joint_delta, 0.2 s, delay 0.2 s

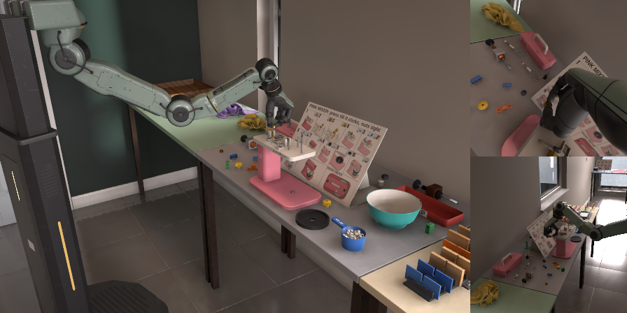R joints 39 53 65 17 -97 -32, 677 -395 996, -19 3 -98, 98 -1 -19, 4, tips 23 39 128, 25 70 130, 8 54 76, -14 51 67. Torso joints 615. Base. Camera -580 -1388 1549, 66 64 -39, 69 -73 -3

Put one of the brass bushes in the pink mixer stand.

R592582385556522395496t501509496i501491496m500499501r500500500
